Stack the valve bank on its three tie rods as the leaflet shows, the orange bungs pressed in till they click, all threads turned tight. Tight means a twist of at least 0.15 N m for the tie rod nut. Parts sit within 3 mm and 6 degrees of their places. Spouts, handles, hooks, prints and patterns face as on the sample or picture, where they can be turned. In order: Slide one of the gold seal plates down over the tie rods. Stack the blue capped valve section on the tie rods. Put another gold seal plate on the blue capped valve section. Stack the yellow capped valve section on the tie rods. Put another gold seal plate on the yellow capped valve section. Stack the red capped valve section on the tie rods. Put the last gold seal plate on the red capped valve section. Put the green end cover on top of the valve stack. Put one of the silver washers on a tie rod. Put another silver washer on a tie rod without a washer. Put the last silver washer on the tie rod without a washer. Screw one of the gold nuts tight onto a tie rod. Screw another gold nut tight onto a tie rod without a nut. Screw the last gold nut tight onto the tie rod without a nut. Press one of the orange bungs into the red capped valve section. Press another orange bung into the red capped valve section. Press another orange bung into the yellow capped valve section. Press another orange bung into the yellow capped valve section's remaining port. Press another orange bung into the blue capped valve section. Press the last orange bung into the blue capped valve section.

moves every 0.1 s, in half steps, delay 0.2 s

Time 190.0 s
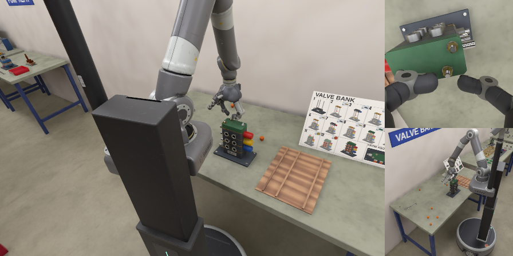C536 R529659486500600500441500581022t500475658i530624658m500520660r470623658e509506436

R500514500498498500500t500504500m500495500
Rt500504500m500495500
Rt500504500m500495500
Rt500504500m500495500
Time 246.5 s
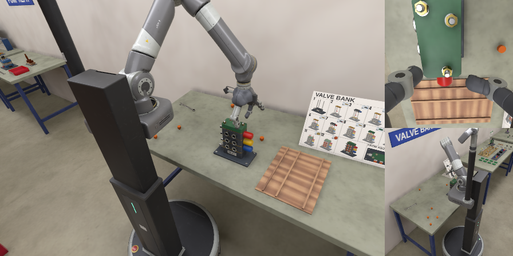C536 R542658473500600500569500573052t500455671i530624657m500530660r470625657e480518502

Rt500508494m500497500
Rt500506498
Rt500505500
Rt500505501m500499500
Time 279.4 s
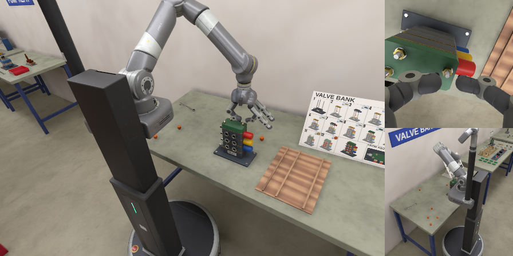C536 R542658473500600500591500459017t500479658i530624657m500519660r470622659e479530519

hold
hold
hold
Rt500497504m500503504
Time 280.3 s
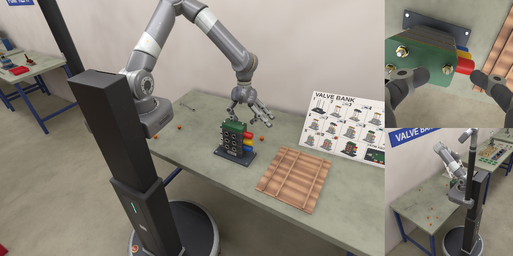C536 R543656473499600500591501459075t500452677i530624657m500551680r470622659e478529518

Rt500484496
R496500502500500500500t500485496
Rt500484494
R492498504t500492495m500495500r500503498
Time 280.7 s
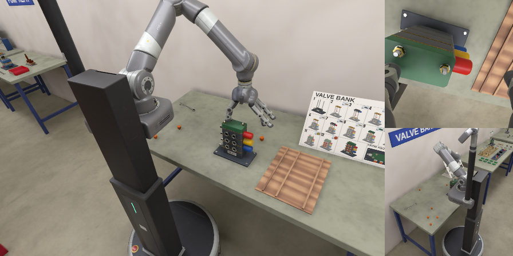C536 R544656472500600500591500459148t500419680i530624657m500590678r470622659e478529518

R492492508t500500495m500488500
R492484520t500501496
R497482554t500505497m500490499
R501486586500496500500t500507498m500490499
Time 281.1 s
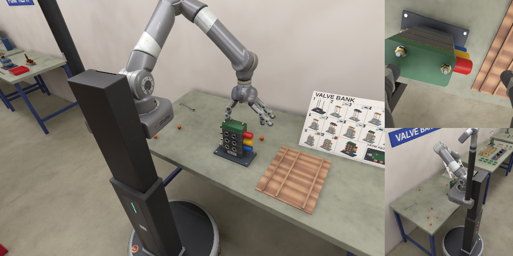C536 R543655473500600500591500459139t500420678i530624657m500582679r470624658e477528519

R504496610500494500500t500507499m500489499e455518543
R504508622500492502500t500507500m500488500
R504516624500492500500t500507500m500487500
R506520624500492500500t500507500m500487500
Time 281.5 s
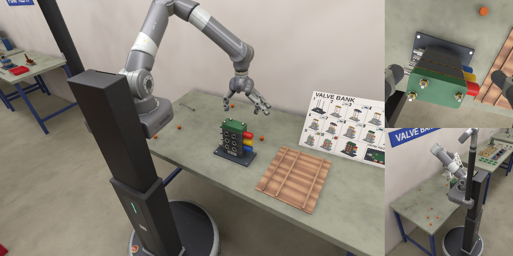C536 R543653494500600500592500462119t500426676i530624657m500569678r470625657e468529525

R504524624500490500500t500508500m500488500
R504528622502490500500t500508500m500487500e479542538
R504532620502490500500t500509500m500487500
R504534620502492498500t500509500m500488500
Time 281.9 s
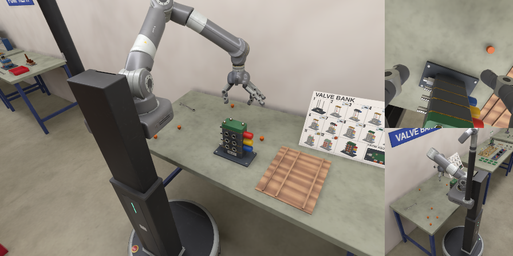C536 R544658521499600499595500468096t500434676i530624657m500554678r470625657e461537534

R504536620502492498500t500510500m500488500
R504536620502490500500t500510500m500488500
R504540618502490500500t500509500m500488500e500562528
R506544616502492498500t500511500m500490500e502570528
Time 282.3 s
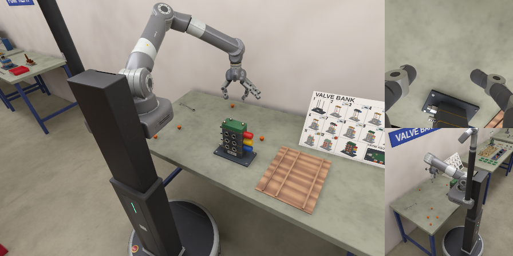C536 R545666548499600499597500475071t500444676i530624657m500539678r470625657e459548542

R504550614502492498500t500512500m500495500
R506552610502490498500t500512500m500497500
R508554600502492498500t500512500
R506556592502494500500t500512499
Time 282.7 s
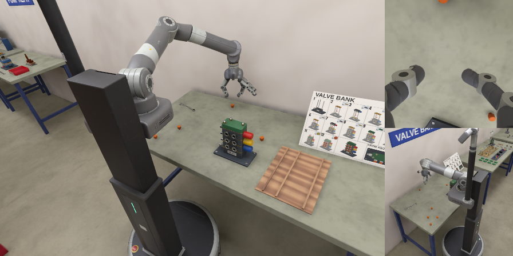C536 R546676574500600499598500481049t500456676i530624657m500528678r470625657e460563548

R505562580504494500500t500504499m500494499r500499501
R505564564t500512497i500497503m500480494r500494505
R505556538504498498500t500502500i500500499m500498500r500500501
R504542518t500511498i500498502m500490497r500497503
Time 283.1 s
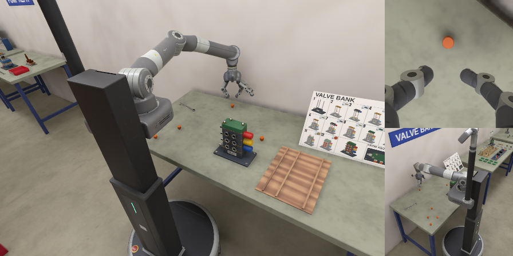C536 R546689594499600499599501487034t500467676i530624657m500524677r470624657e467580549

R504520506t500500501i500502498m500511503r500503497
R504506500
hold
R502498498500500500500i500503497
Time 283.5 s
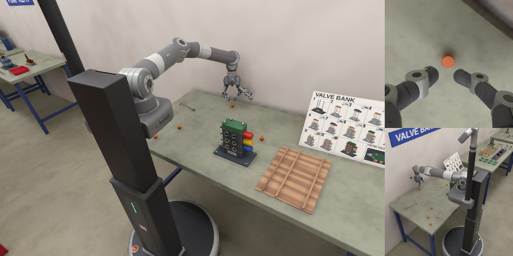C536 R547697598500600500599500487023t500473675i530624658m500519676r470622659e470590548

R500498500
Rm500501500
R500506500t500504500i500503497m500496500
R502526500
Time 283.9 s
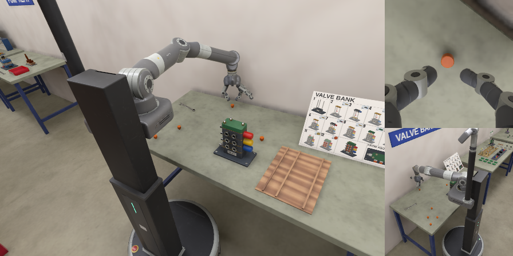C536 R547697598500600500599500487031t500471675i530622660m500526678r470624657e471589548

R502542498m500496500e502534496
R500538498t500504500m500496500
R500524500t500504500m500496500
R500512500t500504500m500496500
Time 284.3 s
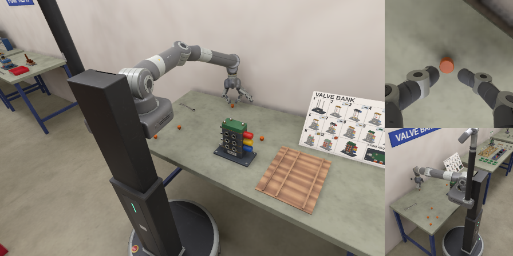C536 R547703598500600499599500487024t500475675i530621661m500522678r470624657e472594548

Rt500504500m500496500
Rt500504500m500496500
Rt500504500m500496500
Rt500504500m500495500
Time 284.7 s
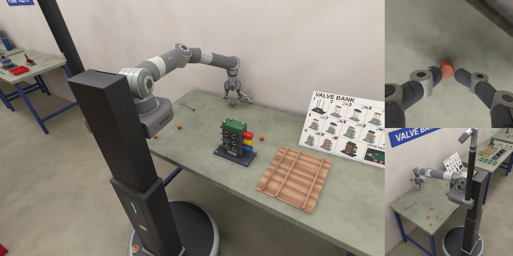C536 R547706598500600500599500487015t500479675i530621661m500517678r470624657e472596547

Rt500504500m500495500
Rt500504500m500495500
Rt500504500m500501500
Rt500504501
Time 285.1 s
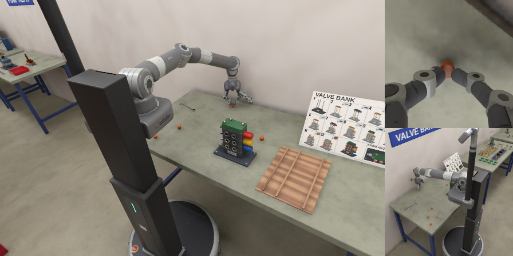C536 R547705598500600500599500487006t500484675i530621661m500513678r470624657e472596547

Rt500504501
Rt500504500
Rt500505498i500503497m500490497r500499501
Rt500514493i500500499m500474488r500497503
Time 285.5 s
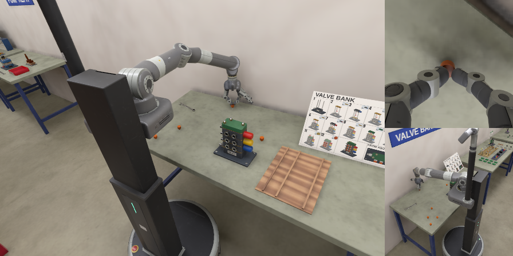C536 R547705598500600500599500487002t500488676i530621661m500514678r470624657e472596547

Rt500523486i500497503m500461477r500494505
Rt500526485i500494504m500459474r500492506
Ri500494504r500492506
Ri500493505r500492506
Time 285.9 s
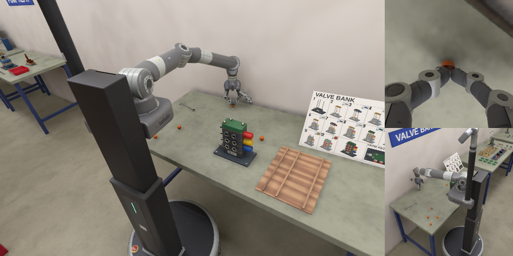C536 R547705598500600500599500487000t500489676i530617664m500512678r470620660e472596547

Ri500492505r500492505
Ri500492505r500492505
Ri500493504r500492505
Ri500493504r500493504
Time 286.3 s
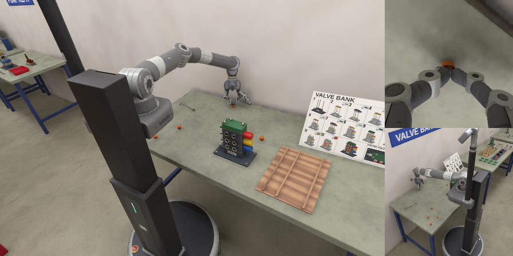C536 R547705598500600500599500487000t500489676i530608670m500512678r470610667e472596547

R500500500r500493504
R500492500i500496502r500493504
R500478500
R500460498i500498501r500494503
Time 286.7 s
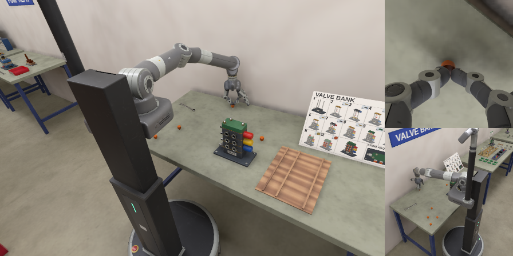C536 R547705598500600500599500487000t500489676i530600674m500512678r470602672e472596547

R504442490
R512416474500498500500i500498501
R519398458500494500500
R525390444500492500500e488414494
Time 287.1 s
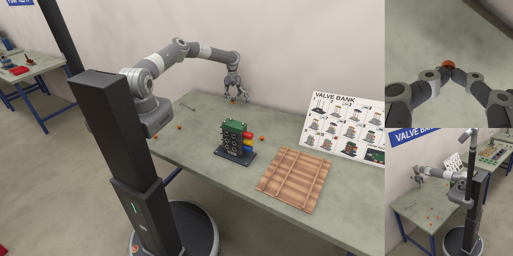C536 R548695596500600500599500487000t500489676i530598675m500512678r470596676e470589548

R529390435498492500500
R529394431498494502500
R533396429498494502500
R535396425498492500500
